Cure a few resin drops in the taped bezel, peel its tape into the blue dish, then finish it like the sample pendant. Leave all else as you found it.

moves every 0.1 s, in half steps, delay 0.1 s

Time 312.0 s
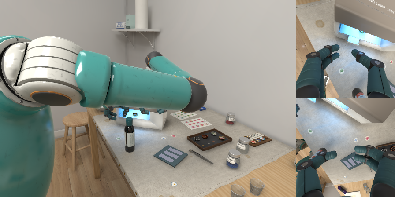C520 R507586440500600500596500528039t500471630i512527631m488527631e528541370 L466596456519583553598481496029t500524646i512477647m488477647e385536449

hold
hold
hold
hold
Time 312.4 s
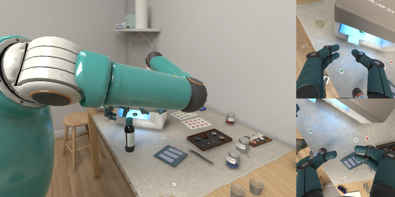C520 R507586440500600500596500528039t500471630i512527631m488527631e528541370 L466596456519583553598481496029t500524646i512477647m488477647e385536449

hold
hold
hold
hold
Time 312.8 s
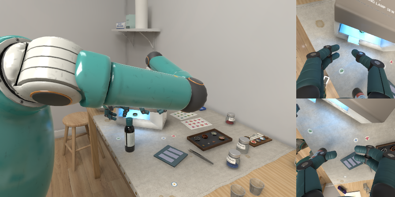C520 R507586440500600500596500528039t500471630i512527631m488527631e528541370 L466596456519583553598481496029t500524646i512477647m488477647e385536449

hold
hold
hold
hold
